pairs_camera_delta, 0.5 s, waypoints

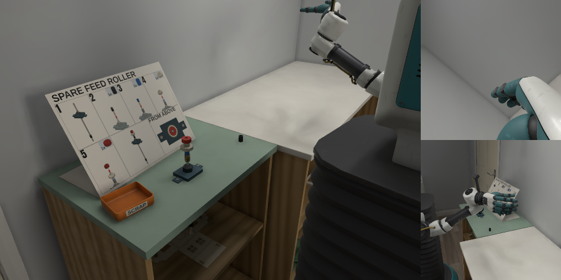R 396 -501 1184, -45 -45 77, 89 -33 32, 96, tips 15 -12 123, 21 106 124, 4 106 125, -13 107 122, -28 104 102. Base. Camera 524, -1 -89 -46

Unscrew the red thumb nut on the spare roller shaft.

position x=+1 y=-1 z=+0 rotation rx=-0.1 ry=+0.0 rz=+0.0 | base forward=-80 left=+89 turn_left=+14.9
